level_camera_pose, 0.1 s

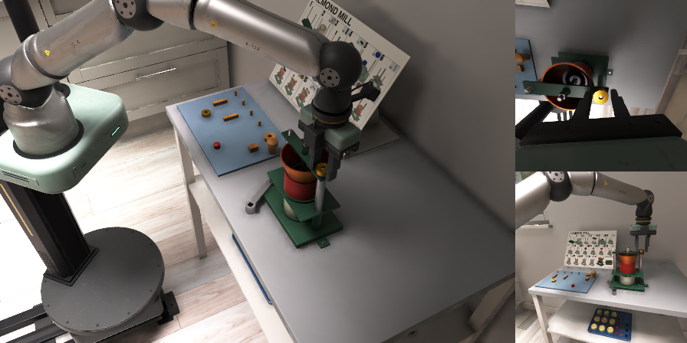R 120 601 610, -1 100 0, 58 0 -81, 35. Camera 806, -1 71 71, 100 1 0
R530650402499600500558500419035

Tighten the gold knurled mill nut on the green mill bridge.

R530650402500600500589500455035
